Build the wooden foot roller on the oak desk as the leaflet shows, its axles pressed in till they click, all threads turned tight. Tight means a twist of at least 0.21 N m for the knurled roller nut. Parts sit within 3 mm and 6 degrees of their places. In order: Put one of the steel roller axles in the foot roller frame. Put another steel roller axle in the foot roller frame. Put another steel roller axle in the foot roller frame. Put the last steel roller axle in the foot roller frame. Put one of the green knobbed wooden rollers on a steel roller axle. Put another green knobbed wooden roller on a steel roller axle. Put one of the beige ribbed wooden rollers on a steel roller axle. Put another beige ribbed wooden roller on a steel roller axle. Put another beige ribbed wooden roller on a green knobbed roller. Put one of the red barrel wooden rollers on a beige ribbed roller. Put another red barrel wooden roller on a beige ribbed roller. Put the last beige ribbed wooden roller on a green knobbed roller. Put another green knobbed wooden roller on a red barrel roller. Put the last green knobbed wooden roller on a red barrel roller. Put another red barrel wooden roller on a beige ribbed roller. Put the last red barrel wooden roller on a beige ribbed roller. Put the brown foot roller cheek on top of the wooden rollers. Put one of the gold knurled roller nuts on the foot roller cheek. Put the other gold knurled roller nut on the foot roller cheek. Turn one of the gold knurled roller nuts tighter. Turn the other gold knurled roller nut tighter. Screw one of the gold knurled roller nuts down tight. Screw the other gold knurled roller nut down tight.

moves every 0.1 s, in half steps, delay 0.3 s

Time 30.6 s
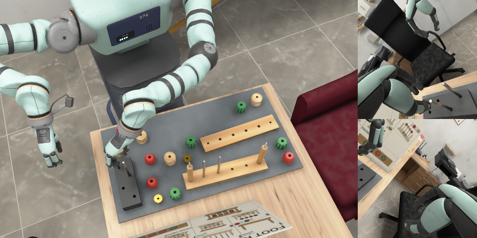C560 R403722354500600500508500400022t513522604i517557606m503557605e336668414 L446724353500600501572499570022t513478605i518444605m504443605e508700423

L503494506
R505496506 L503492508
hold
hold
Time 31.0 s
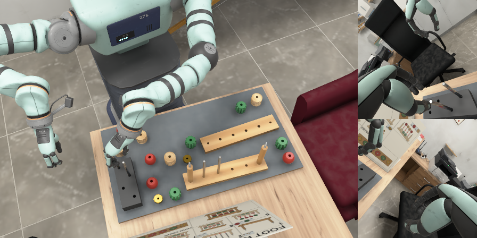C560 R402722354500600500508500400022t513522604i517557606m503557605e336668414 L446724353500600500572500570022t513478605i518444605m504443605e508700423

hold
L502520500
L504548498t500495500i500503500m500503500
L504570500t500493500i500505500m500506500
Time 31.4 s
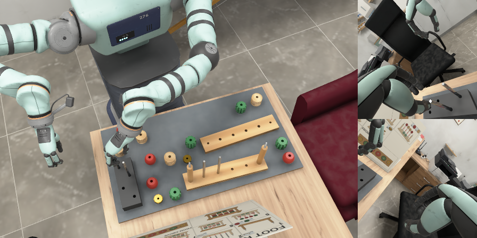C560 R403722354500600500508500400022t513522604i517557606m503557605e336668414 L446724354500600500572500570022t513478605i518444605m504443605e508700423

L502582502t500493500i500505500
L500578504t500494500i500506500m500506500
L500564504t500494500i500506500m500506500
L500542504t500494500i500506500m500506500
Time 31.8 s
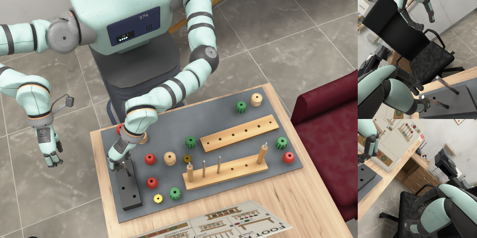C560 R403722354500600500508500400022t513522604i517557606m503557605e336668413 L447734353500600500571500570016t513475605i518446605m504446606e509706424

L500520504t500494500i500506500m500506500
L500506504t500497499i500503499m500501499
Lt500494497m500501498
hold
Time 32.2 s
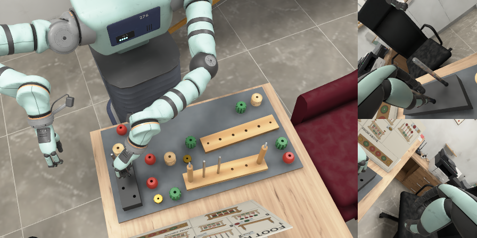C560 R403722354500600500508500400022t513522604i517557606m503557605e336668414 L447749353500600500571500570003t513468605i518453606m504453606e508715426

Lt500495498
Lm500501500
hold
hold
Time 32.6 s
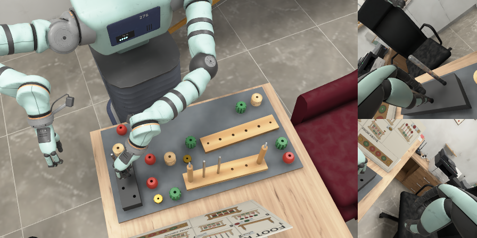C560 R403722354500600500508500400022t513522604i517557606m503557605e336668413 L447750353500600500571500570000t513467605i518454605m503454605e508715426

L502498502
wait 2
R525500507 L500474502
R551502511 L502450504
R576504512 L505432506
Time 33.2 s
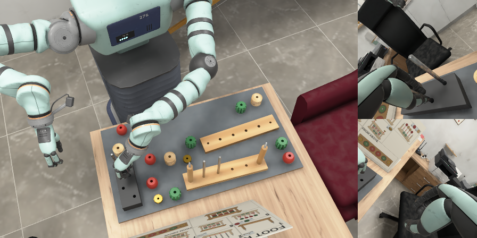C560 R403722354500600500508500400022t513522604i517557606m503557605e336668413 L447750353500600500572500570000t513467605i518454605m503454605e508715426

R596506516 L509422511
R607504519 L529440525500498500500
R605500519 L549464543498494500500
R584500517498500500500 L568484555500492502500
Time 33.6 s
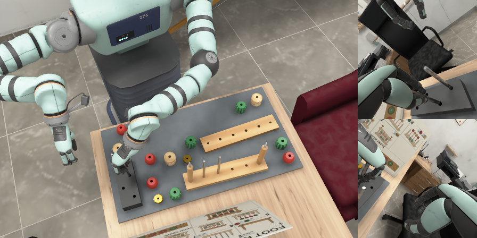C560 R416723356501600501507501400022t513522604i517557606m503557605e339685400 L447739353500600500571500570000t513466604i518454605m503453605e509711425

R558500514 L580492558502490502500
R529498507 L586494553502490500500
L589496547502490500500
L592496537502488500500
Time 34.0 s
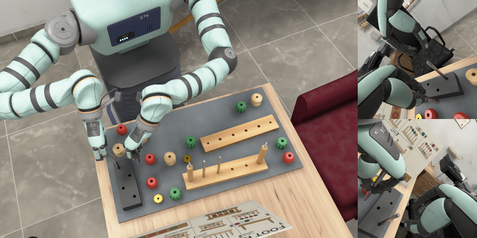C560 R436724360500600500508500400022t513522604i517557606m503557605e359694382 L459732362500600499568501573000t513466604i518454605m503453605e523710427

L597496528502488500500
L600496516502488500500
L603496505502488500500
L602496493500488498500
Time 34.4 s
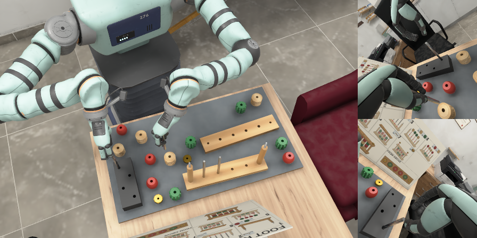C560 R438724360500600500508500400022t513522604i517557606m503557605e363695380 L479732372500600499561501579000t513466604i518454605m503453605e542712436

L599496484500488498500
L596494474500488500500
L591494466500490500500
L584498461500490500500
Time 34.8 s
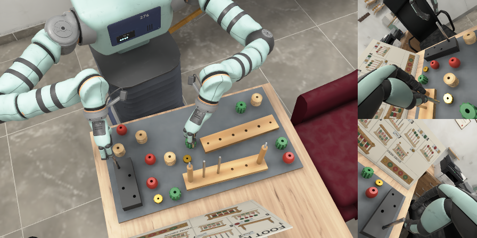C560 R438724360500600500508500400022t513522604i517557606m503557605e363695380 L501731371500600499554501584000t513466604i518454605m503453605e554712446

L574506460500490498500
L555528466500492498500t499497499i499503499m500502499
L534550476
L521554488
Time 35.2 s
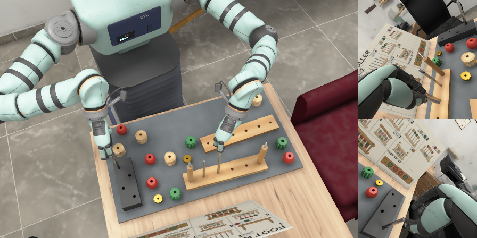C560 R438724360500600500508500400022t513522604i517557606m503557605e363695380 L521731364499600500547500588000t513466604i518454605m503453605e557711449

L511544493498498498500
L504524498
L500504502
hold
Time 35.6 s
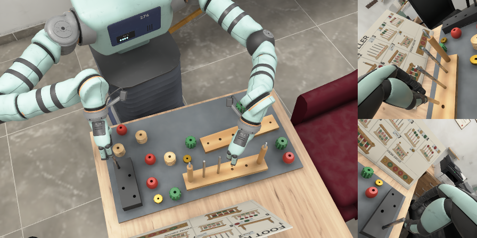C560 R438724360500600500508500400022t513522604i517557606m503557605e363695380 L529742359500600500545500590000t513467605i517455605m503454605e555715448

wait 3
R500498502
hold
R500498502
hold
hold
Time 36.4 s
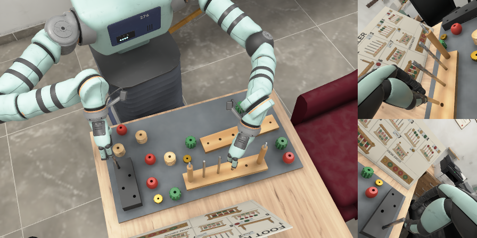C560 R438724360500600500508500400022t513522604i517557606m503557605e363695380 L529744358500600500544500590000t513467605i517455605m503454605e555717448

L499502510
L498506516
L499506510
L500504502
L500506496
L500510496
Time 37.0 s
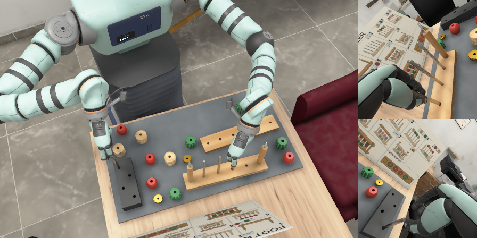C560 R438725360500600500508500400022t513522604i517557606m503557605e363695380 L529745360500600500544500590000t513467605i517455605m503454605e555718450

L500512500
L500510504
L500504504
hold
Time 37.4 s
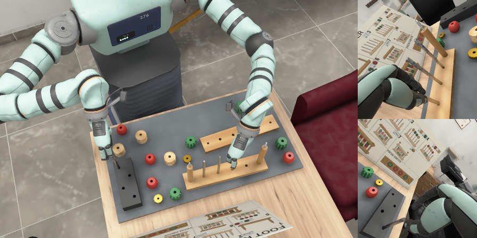C560 R438725360500600500508500400022t513522604i517557606m503557605e363695380 L529747359500600500544500590000t513467605i517455605m503454605e555719449

hold
R500520502 L500502504t499497499i500501499
R502546504t500502500i500496500m500497500 L500510504t500499500i500501500m500501500
R502566504t500505500i500494500m500494500e502556500 L500512502t500501500i500499500m500499500
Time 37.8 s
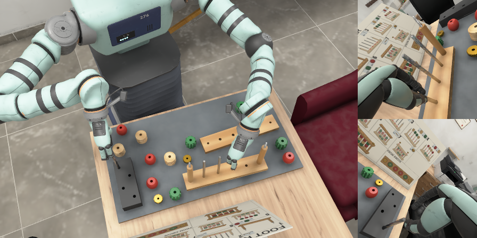C560 R438725360500600500508500400022t513522604i517557606m503557605e363695380 L529749359500600500544500590000t513467605i517455605m503454605e555720450

R500578502i500494500e500566504 L500514502t500501500i500498500m500498500
R500576500t500504500i500493500m500494500 L500512502t500502500i500497500m500497500
R500564502t500504500i500494500m500494500 L500510502t500502500i500497500m500497500
R500542502t500504500i500493499m500494499 L502510502t500506499i500494500m500495500
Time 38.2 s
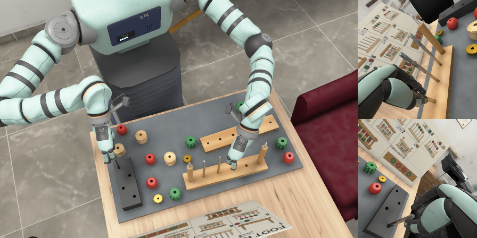C560 R439734360500600500508500400018t513524604i517554606m503554606e362702380 L529751359500600499544500590001t513467605i517455605m503453605e554721450

R502520502t500504500i500494499m500494499 Lt500509499i500492500m500492500
R502506502t500504500m500495500 Lt500507500m500494500
Rt499504500i501500500m501500500
Rt500503499i500498499m501500499 Li500498500
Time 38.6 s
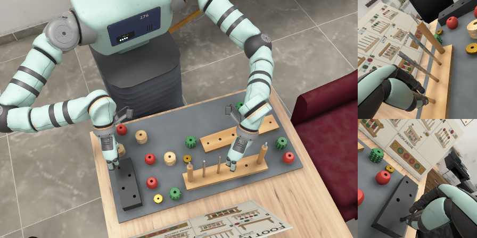C560 R438749360500600500508500400005t513529604i517546606m503547605e362712382 L529752359500600500544500590008t513471605i517451605m503450605e554721450

Ri500497499m500499499 Lt500501500
R502494502 L500504504
R502474502t500504499m500497499 L502480504
R502452502 L502448504
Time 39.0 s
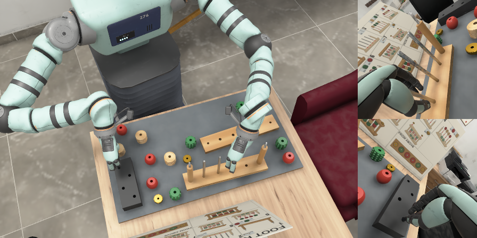C560 R438750360500600500508500400001t513531605i518544605m504546605e362713382 L529752359500600500544500590021t513478605i517444605m503444605e554721450

R505428506 L500414504
R509418511500498500500 L501396506
R524436522500494500500 L499396506
R545464531500492500500 L501406506
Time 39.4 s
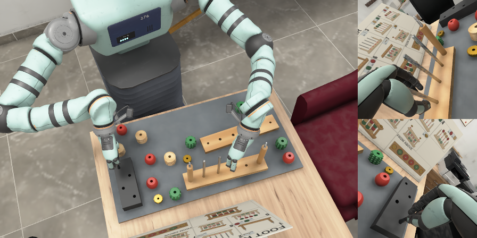C560 R439745360500600500508500400000t513531604i518542605m503545605e362709381 L530747359500600500544500590022t513478604i517443605m503444605e555719449

R568484539500488500500e572502472 L506438516
R583494544500484500500e586510473 L509474531500502502500t500503500i500497500m500497500
R591498545500482500500e592510476 L514508555500506502500t500509500i500491500m500491500
R595498542500482500500e597512482 L516534577500508500500t500511500i500489500m500488500
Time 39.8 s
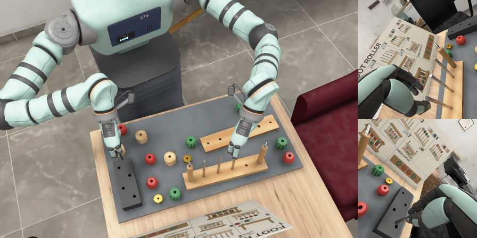C560 R444732364500600500511500401000t513531604i518542605m503545605e368700378 L529725360500600500544500590022t513478604i517443605m503444605e556707447

R596496536500482500500e595518490 L519546588500508500500t500509500
R595496528500480498500e592524498 L520548592502508502500
R595498522500480498500e589532505 L518552593502508502500
R596500514500480498500e588536513 L518554593502508500500
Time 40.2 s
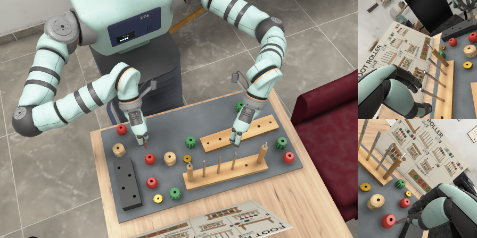C560 R464732373500600500524500403000t513531604i518542605m503545605e389701373 L532726371500600499547501588037t513485605i517436605m503436605e563709456

R597498504500480498500e584538519 L520552592502508500500
R596498498500480498500e581538524 L518550593502508502500
R598500492500480498500 L517552591502508502500
R595498484500482498500 L517550587502508500500
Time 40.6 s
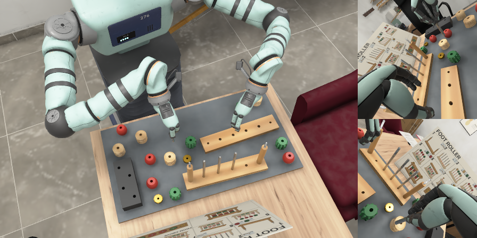C560 R486732378499600500538500408000t513531604i518542605m503545605e409706374 L536738391500600499552501585046t513490604i517432605m503431605e572716476

R592498474500482496500 L513540571
R591498468498480496500 L509526551502504500500e497510551
R589502463498482496500 L503512528
R584508457500482496500
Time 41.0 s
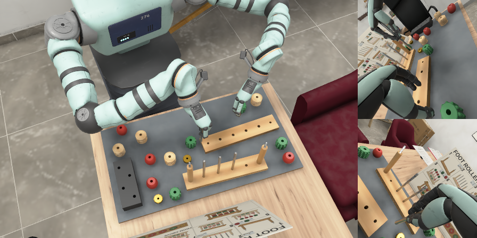C560 R508732377498600501551501414000t513531604i518542605m503545605e427710380 L540749411500600500557500582046t513490604i517432605m503431605e575720497

R574528456500484496500 L498498500500500500500
R564544457498486496500
R549542465498490496500
R532530475498494498500
